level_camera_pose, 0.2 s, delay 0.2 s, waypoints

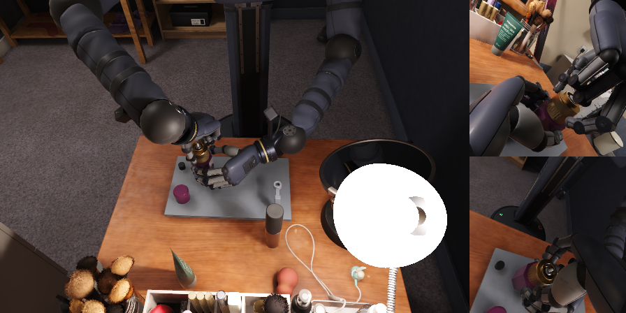R -114 560 474, 1 100 0, 34 -1 94, 46, tips 15 16 124, 24 77 126, 6 77 125, -10 40 66, -22 39 60. L -113 603 472, -92 23 32, 33 0 94, 46, tips 15 -15 125, 21 -76 125, 4 -76 126, -12 -76 122, -27 -71 109. Camera 674, -4 78 62, 100 5 0
R471640369501600500534499594046t500500500i500500500m500500500r500500500l500500500 L472651368408523532533500594046t500500500i500500500m500500500r500500500l500500500

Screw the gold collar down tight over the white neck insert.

R471640368500600500513500599022t500507500i500493500m500493500 L472651368408523532532500595031t502467492i499518496m500510497r500505499
